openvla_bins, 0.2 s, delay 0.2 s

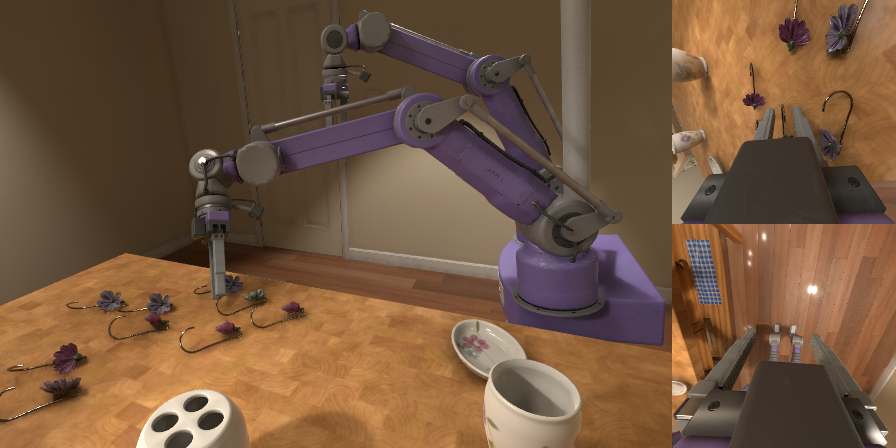R 7 -239 1013, 5 95 32, 41 -31 85, 80. L -209 119 656, 15 94 -32, -44 35 83, 26. Camera 350, -5 -95 -32

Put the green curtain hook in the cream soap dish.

128 128 128 128 128 128 255 128 128 128 128 128 128 83
